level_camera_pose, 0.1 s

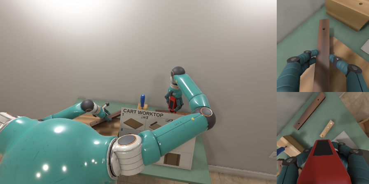R 233 667 765, 4 100 2, 66 -1 -75, 35, tips 0 -25 145, 12 27 146, -12 27 146. L -175 818 812, 38 81 45, 56 18 -81, 28, tips 0 23 145, 12 -20 147, -12 -24 147. Base. Camera 886, 2 60 80, 100 -3 0
R558667441504600502566499425035t500500500i500500500m500500500 L456705453538581545556518419028t500500500i500500500m500500500 B500500500

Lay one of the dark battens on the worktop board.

R558666441504600502566499425020t500533485i500471489m500471489 L456704448530581550569518430013t500483494i500514495m500513496
